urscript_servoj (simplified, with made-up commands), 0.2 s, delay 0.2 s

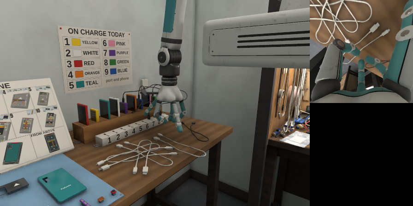R joints 8 46 124 0 9 96, 448 -53 92, 1 0 -100, -24 -97 0, 20, tips 0 -18 133, 112 -37 129, 11 15 133, -11 15 133, -108 -35 134. Torso joints 851. Base. Camera -31 560 354, 65 -72 -23, -74 -67 -1
servoj([0.1370, 0.7975, 2.1719, -0.0084, 0.1626, 1.6835])
rq_move(222)
set_thumb([0.000, -0.018, 0.133])
set_index([0.112, -0.037, 0.129])
set_middle([0.011, 0.015, 0.133])
set_ring([-0.011, 0.015, 0.133])
set_little([-0.108, -0.035, 0.134])
set_torso([0.851])
set_base([0.000, 0.000, 0.0000])

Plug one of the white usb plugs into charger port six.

servoj([0.1217, 0.8336, 2.0553, -0.0074, 0.2506, 1.8096])
set_thumb([0.000, -0.019, 0.133])
set_index([0.113, -0.037, 0.129])
set_middle([0.010, 0.015, 0.133])
set_little([-0.110, -0.036, 0.131])
set_base([0.000, 0.000, 0.0001])
